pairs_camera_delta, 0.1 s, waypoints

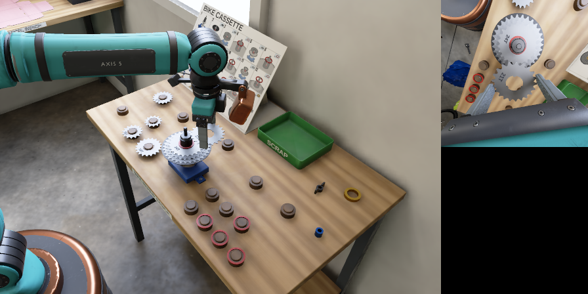R -33 -40 936, 0 73 68, 18 -67 72, 87. Base. Camera 789, 0 -73 -69

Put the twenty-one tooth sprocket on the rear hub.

position x=-60 y=-13 z=+29 rotation rx=-0.2 ry=+1.8 rz=+1.6 grip=-10 | base forward=+0 left=+0 turn_left=+0.0
